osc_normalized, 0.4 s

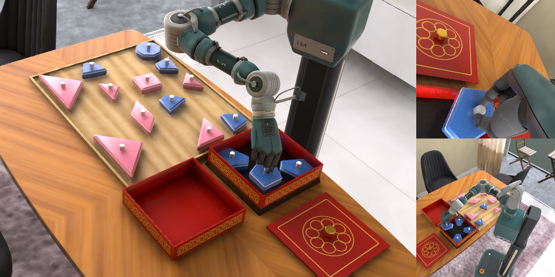R 525 99 862, 0 0 -100, 74 68 0, 3, tips 16 33 124, 16 58 126, 7 45 63, -10 43 56, -22 42 51. Base. Camera 1622 486 1909, -68 -35 -65, -53 84 9

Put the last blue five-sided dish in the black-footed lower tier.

[-0.003, -0.003, -0.133, 0.002, -0.014, 0.016, 1.00, 0.000, 0.000, 0.000, 0.000, 0.000, 0.000, 0.000, 0.000, 0.000, 0.000, 0.000, 0.000, 0.000, 0.000, 0.000, 0.000, 0.000, 0.000]
